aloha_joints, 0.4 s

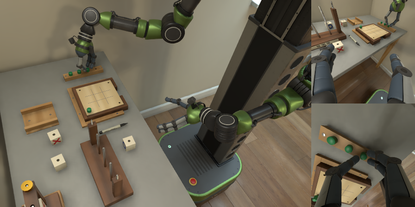R joints 31 14 84 36 -80 116, 545 -422 844, 0 0 -100, -84 -55 0, 17, tips 0 -17 145, 12 17 146, -12 17 147. L joints -5 -27 112 74 -79 12, 386 13 909, 69 -62 -38, -67 -74 0, 126, tips 0 75 145, 12 -74 147, -12 -74 147. Torso joints 671. Base. Camera 773 447 1619, -40 -52 -75, -86 50 11
[-0.080, -0.476, 1.955, 1.291, -1.371, 0.217, 1.00, 0.000, 0.075, 0.145, 0.012, -0.074, 0.147, -0.012, -0.074, 0.147, 0.534, 0.244, 1.466, 0.627, -1.398, 2.017, 0.13, 0.000, -0.017, 0.145, 0.012, 0.017, 0.146, -0.012, 0.017, 0.147, 0.671, 0.000, 0.000, 0.000]

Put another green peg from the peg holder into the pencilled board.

[-0.080, -0.476, 1.955, 1.291, -1.371, 0.218, 1.00, 0.000, 0.075, 0.145, 0.012, -0.074, 0.147, -0.012, -0.074, 0.147, 0.534, 0.242, 1.442, 0.630, -1.377, 2.001, 0.00, 0.000, -0.012, 0.144, 0.012, 0.012, 0.145, -0.012, 0.011, 0.145, 0.671, 0.000, 0.000, 0.000]
